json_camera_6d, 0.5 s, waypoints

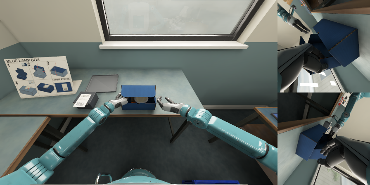R 159 40 587, -12 -51 85, -99 9 -9, 21, tips 15 30 124, 21 65 125, 4 66 125. L -108 2 626, -3 -65 76, -100 3 -2, 0, tips 14 -41 123, 20 -54 124, 4 -55 124. Base. Head 0 46. Camera 578, 0 -69 -72
{"right": {"position": [0.159, 0.040, 0.587], "rotation": [0.027, 0.854, 0.520, -0.992, 0.085, -0.089], "gripper": 0.021, "thumb": [0.015, 0.030, 0.124], "index": [0.021, 0.065, 0.125], "middle": [0.004, 0.066, 0.125]}, "left": {"position": [-0.108, 0.002, 0.626], "rotation": [0.008, 0.756, 0.654, -0.999, 0.029, -0.021], "gripper": 0.000, "thumb": [0.014, -0.041, 0.123], "index": [0.020, -0.054, 0.124], "middle": [0.004, -0.055, 0.124]}, "base": [0.000, 0.000, 0.000], "head": [0.000, 0.804]}

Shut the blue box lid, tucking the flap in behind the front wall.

{"right": {"position": [0.180, -0.042, 0.558], "rotation": [0.045, 0.990, 0.132, -0.997, 0.054, -0.063], "gripper": 0.030, "thumb": [0.015, 0.024, 0.125], "index": [0.021, 0.069, 0.125], "middle": [0.004, 0.069, 0.125]}, "left": {"position": [-0.108, 0.002, 0.628], "rotation": [0.007, 0.757, 0.653, -0.999, 0.029, -0.023], "gripper": 0.000, "thumb": [0.017, -0.051, 0.120], "index": [0.020, -0.047, 0.121], "middle": [0.004, -0.052, 0.123]}, "base": [0.000, 0.000, 0.000], "head": [0.000, 0.804]}
